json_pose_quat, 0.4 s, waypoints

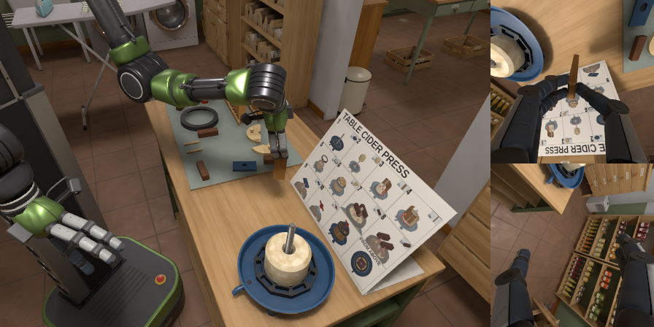R 458 -170 288, 76 10 -64, 63 9 77, 126, tips 0 -75 146, 12 74 147, -12 74 147. L 591 304 238, 20 6 -98, -37 93 -2, 5, tips 0 11 144, 12 -11 146, -12 -11 146. Base. Camera 818 -306 773, -36 65 -67, 87 49 1
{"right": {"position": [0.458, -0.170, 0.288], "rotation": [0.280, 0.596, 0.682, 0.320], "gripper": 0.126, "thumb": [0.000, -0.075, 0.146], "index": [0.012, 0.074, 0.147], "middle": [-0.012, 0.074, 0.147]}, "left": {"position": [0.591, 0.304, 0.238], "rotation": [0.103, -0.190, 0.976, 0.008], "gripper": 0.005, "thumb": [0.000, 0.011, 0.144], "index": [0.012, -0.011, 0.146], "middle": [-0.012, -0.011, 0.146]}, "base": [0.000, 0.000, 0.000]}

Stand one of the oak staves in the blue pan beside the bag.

{"left": {"position": [0.679, 0.187, 0.218], "rotation": [0.108, -0.143, 0.984, -0.018], "gripper": 0.000, "thumb": [0.000, -0.016, 0.128], "index": [0.012, 0.016, 0.131], "middle": [-0.012, 0.015, 0.131]}}
